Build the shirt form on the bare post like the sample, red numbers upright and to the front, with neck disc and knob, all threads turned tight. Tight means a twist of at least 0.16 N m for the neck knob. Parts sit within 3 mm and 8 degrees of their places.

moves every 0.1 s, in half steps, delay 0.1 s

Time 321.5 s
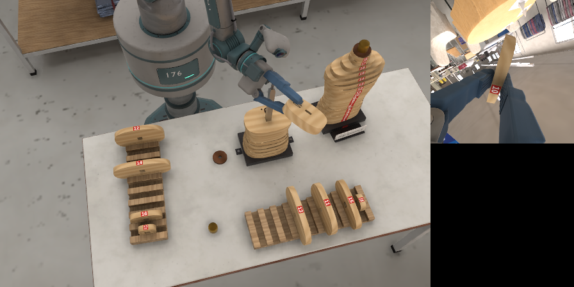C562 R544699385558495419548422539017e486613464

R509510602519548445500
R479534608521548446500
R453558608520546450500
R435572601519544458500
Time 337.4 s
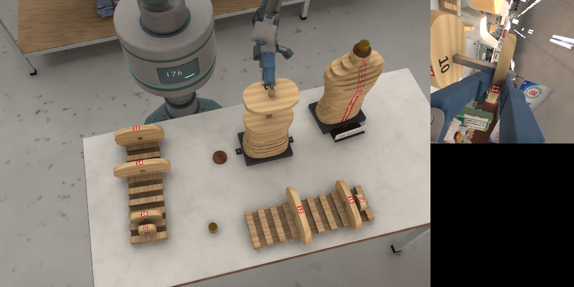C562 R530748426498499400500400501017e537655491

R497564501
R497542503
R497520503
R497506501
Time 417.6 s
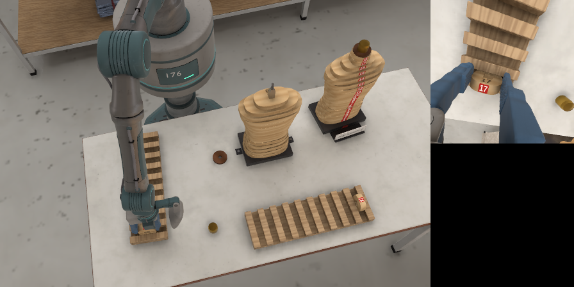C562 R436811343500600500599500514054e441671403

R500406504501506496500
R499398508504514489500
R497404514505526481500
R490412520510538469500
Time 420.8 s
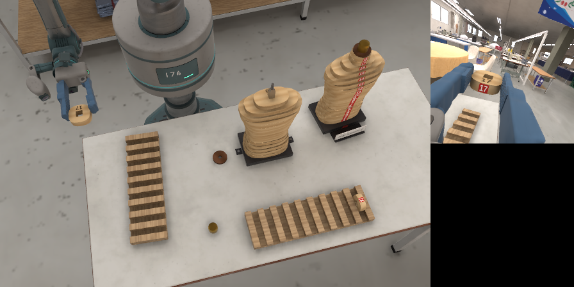C562 R394715386522500402402500478054e394622460

B500506500
B501514500
B502523500
B502531500
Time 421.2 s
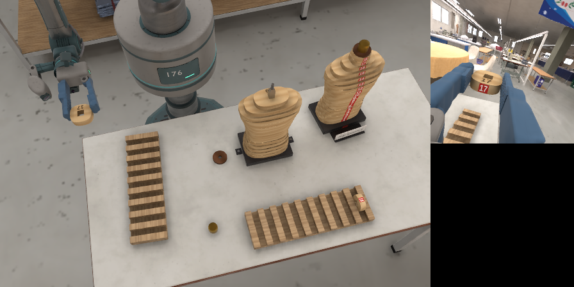C562 R397715387522500402402500478054e399622461

B502539500
B503546500
B504553500
B504559500
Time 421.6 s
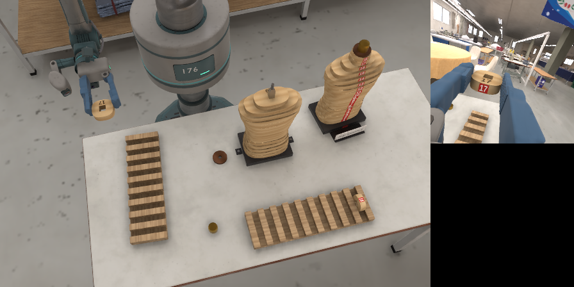C562 R414714391522500402402500478054e417622465

B504564500
B504568500
R501498503 B504571500
B505573500
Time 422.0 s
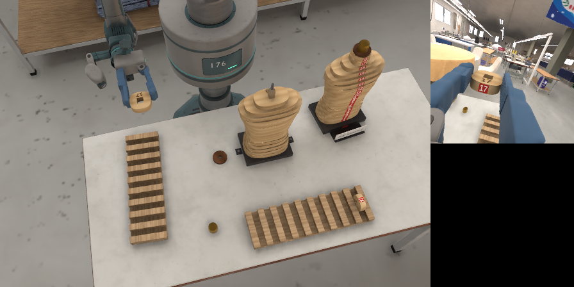C562 R440714397522500402402500478054e444622472

B505574500
B505574500
B505573500
B505572500
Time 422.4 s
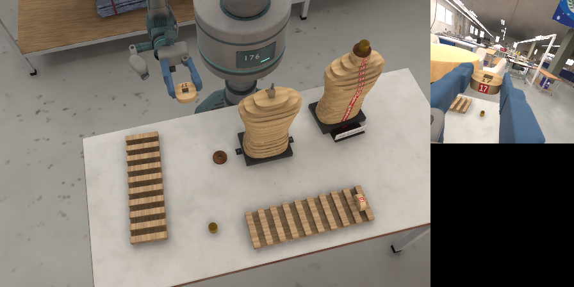C562 R470715403522500402402500478054e474622478

B504569500
B504565500
B504559500
B503553500
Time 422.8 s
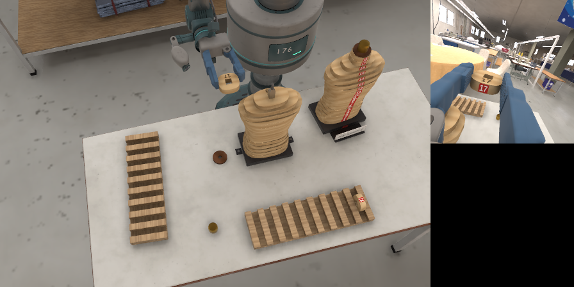C562 R498715410522500402402500478054e500622484

B503547500
B503540500
B502533500
B501524500
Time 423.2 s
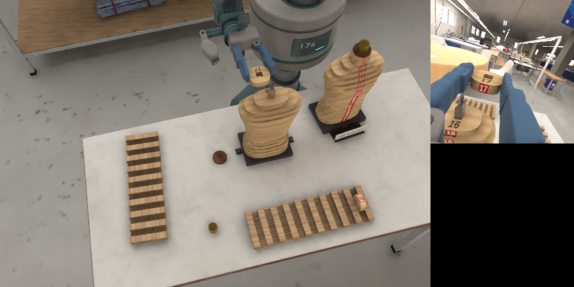C562 R516715414522500402402500478054e517622488

B501516500
hold
hold
hold
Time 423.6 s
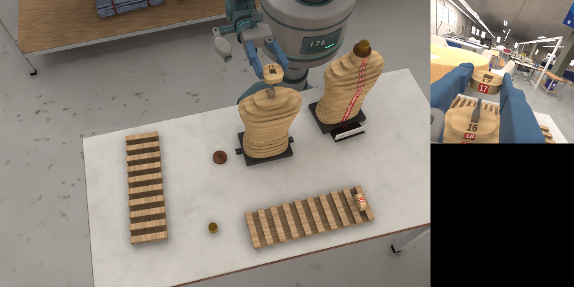C562 R521715415522500402402500478054e521622489

hold
hold
R505500504
R503506503500498500500
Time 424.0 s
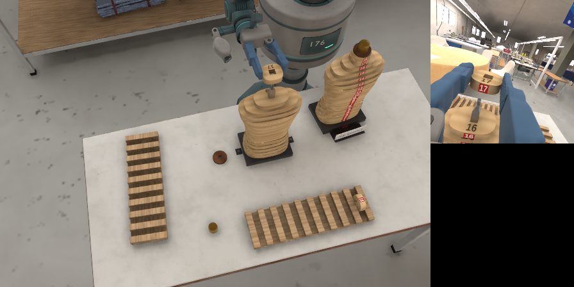C562 R521715415522500402402500478054e521622489

R505516504500496500500
R507522505500496500500
R509526505500496500500
R507528505500496500500
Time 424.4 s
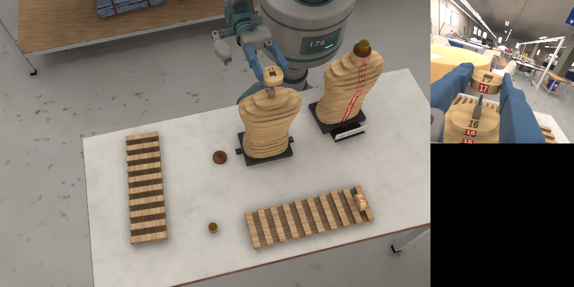C562 R522719415524500403403500476054e517626487

R505530504
R503530503
R503530503
R501530503
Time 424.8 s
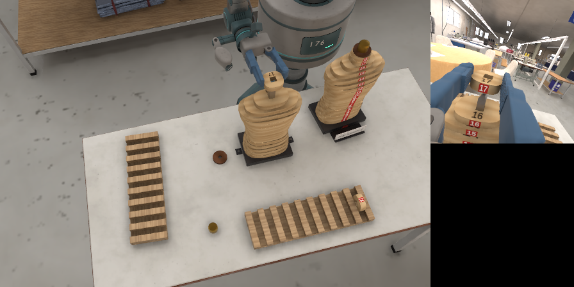C562 R522725416525500403403500475054e512632483

R501532503
R501532503
R503530503
R503528503
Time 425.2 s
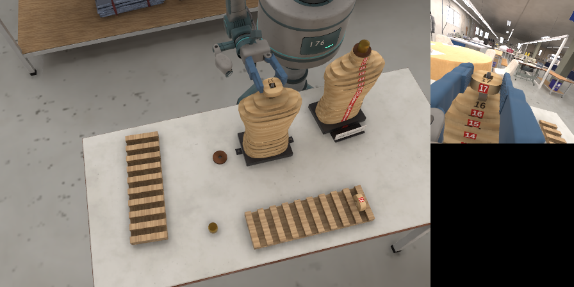C562 R522733416525500403403500475054e508639480

R501524503
R501520503
R501514503
R501506503
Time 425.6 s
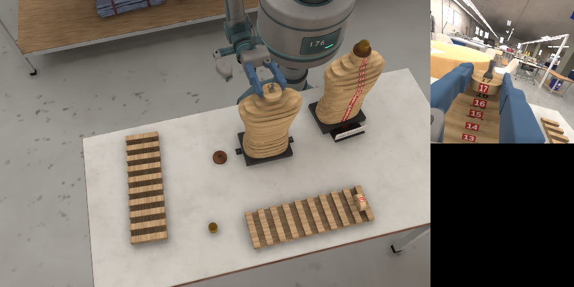C562 R523738416525500403403500475054e505644478

hold
hold
R501498503
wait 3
R503496503500500500512
hold
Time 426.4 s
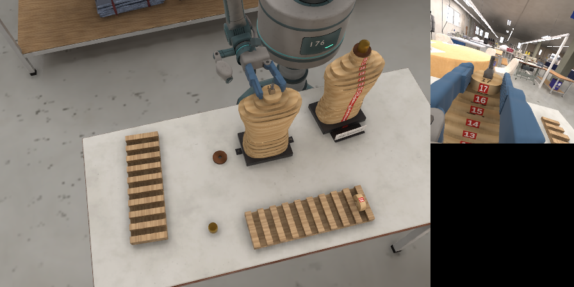C562 R523739416525500403403500475054e505644477

hold
R501498503
hold
hold
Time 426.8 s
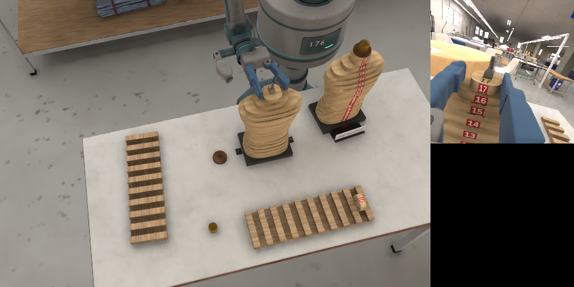C562 R523739416525500403403500475066e505644477

hold
R499498502
hold
hold
R499496502
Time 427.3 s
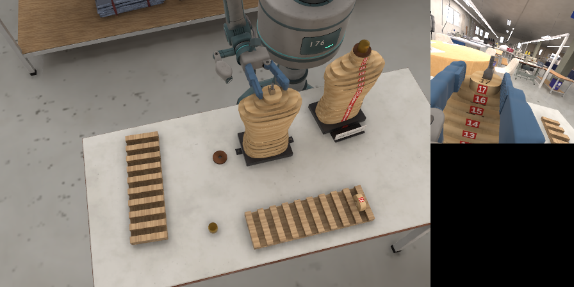C562 R522739416525500403403500475066e505644477

hold
R498496506
R497496514
R496492526500498500500
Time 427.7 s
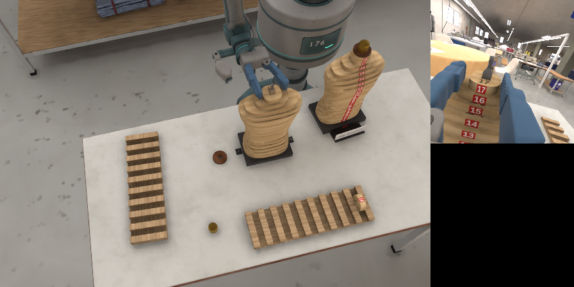C562 R522739416525500403403500475066e505644478

R495488541501496503500
R506476552506488507500
R527462558515474512500
R554458549525462523500
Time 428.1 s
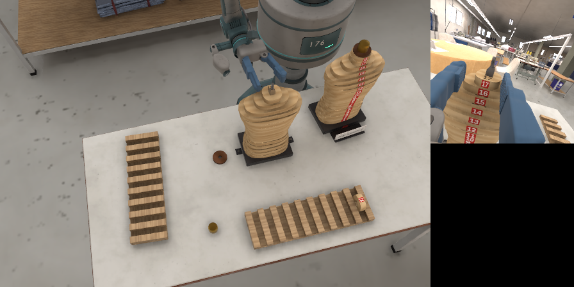C562 R522736424531504405405498469066e505636489

R575466529535452531500
R592480501542446536500
R599496478545446539500
R602514458544448541500
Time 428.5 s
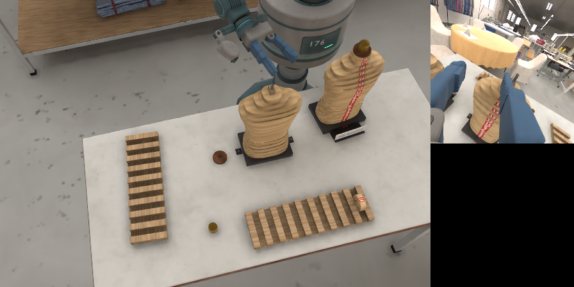C562 R538730428556535425422491438066e528615493

R604530442540450539500
R602542430536454535500
R599552423531458531500
R593558420525464529500
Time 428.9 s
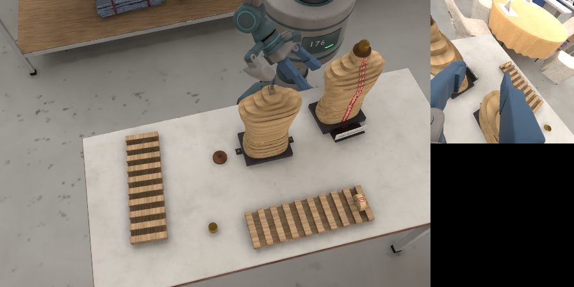C562 R559737415562568461450495414066e546614481

R588566418520466527500
R584570417516468525500
R578576415512470524500
R574580415510472525500
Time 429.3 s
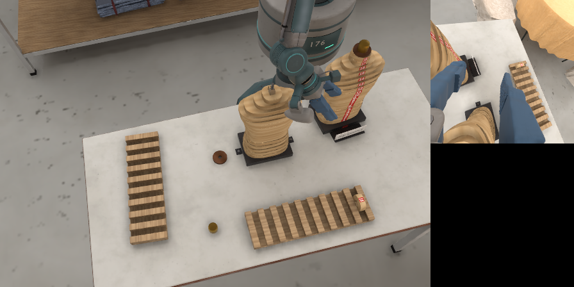C562 R576752397554583486473502404066e558626461

R569584417507472526500
R567588417504472527500
R565592416502472529500
R561594416499472530500
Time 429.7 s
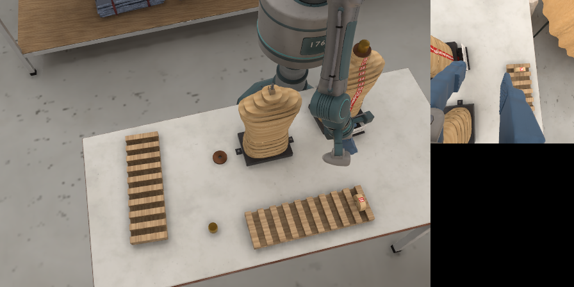C562 R590769378538593501493504400066e571645443

R558596417496472533500
R553596418493472534500
R548596420491474535500
R539582434490480532500
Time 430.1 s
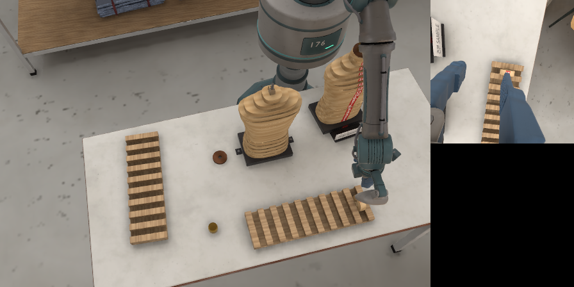C562 R602789360515599505513503401066e586672432

R526560456489486523500
R513532477492492514500
R500512494
hold
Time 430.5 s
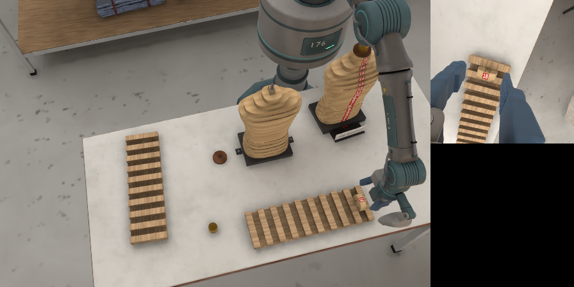C562 R608799351500600500522501403066e593685431

hold
hold
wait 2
R499500504
hold
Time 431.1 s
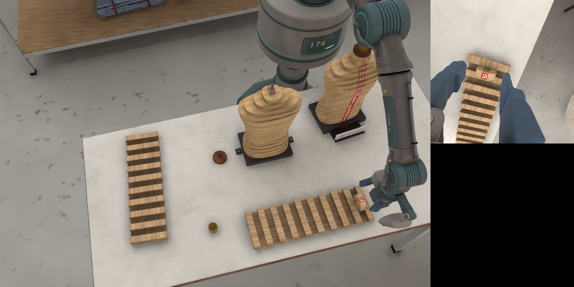C562 R607800351500600500522500402066e592685431

hold
hold
R499498504
R498502506
R497506507
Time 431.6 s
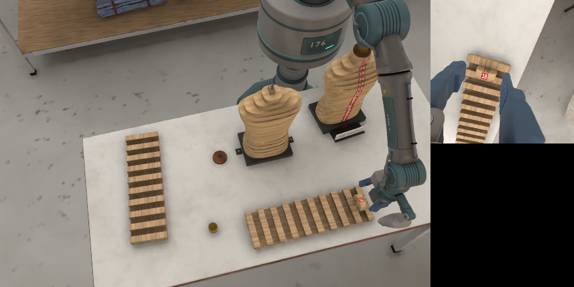C562 R607800351500600500522500402066e592685431

R495510509
R495514509
R495518509
R497524507
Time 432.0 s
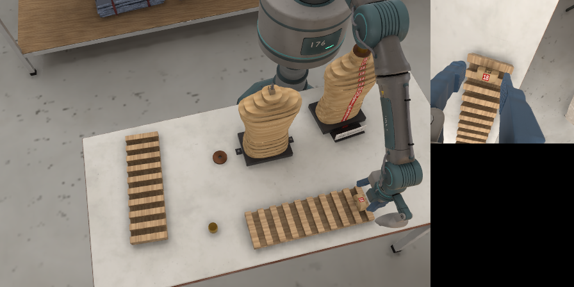C562 R606804352500600500522500402066e592686430

R499530508
R499532508
R500530506
R500522506
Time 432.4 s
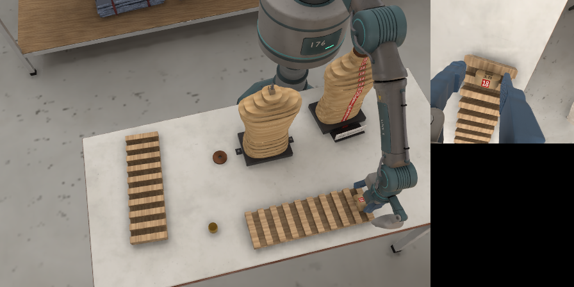C562 R606811353500600500522500402066e592691430

R500512504
R500504504
hold
R499498502
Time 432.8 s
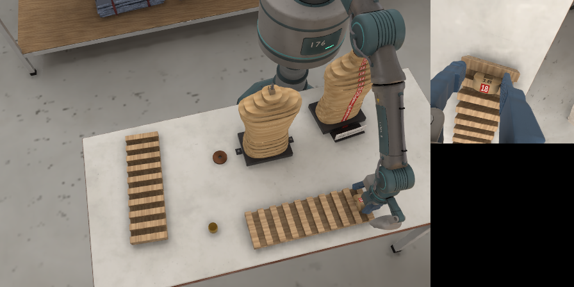C562 R606813354500600500522500402066e592692430

hold
R499496502500500500460
R499496502500500500460
R499496502498500499460
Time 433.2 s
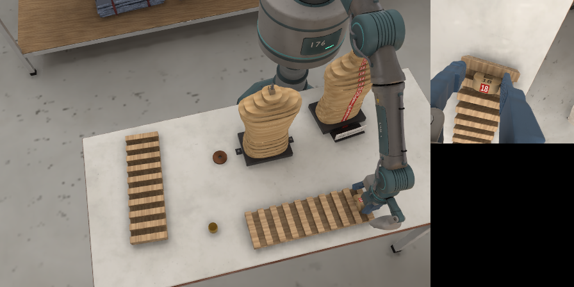C562 R605813353500600500522500402065e592692430

R500498504498500499460
R501496503500500500460
R501496503500500500490
R499498502500500500490
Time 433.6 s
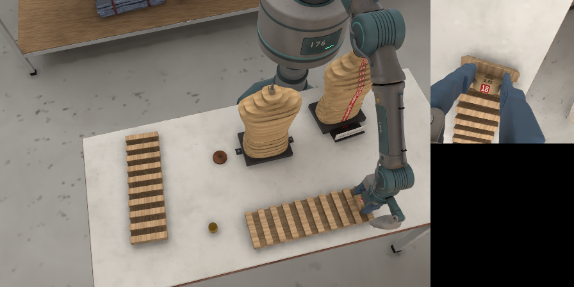C562 R606813354500600500522500402050e592692430

R499496504500500500490
hold
R501496503
hold
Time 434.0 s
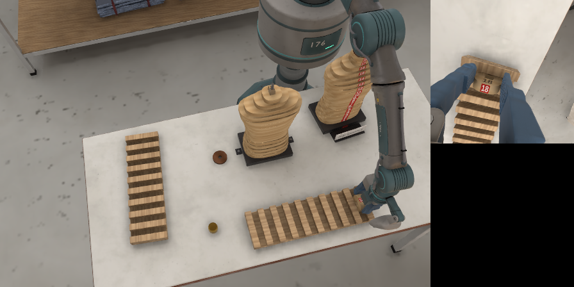C562 R605813354500600500522500402050e592692430

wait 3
R499494502
R499482502
R499464502
R499434504
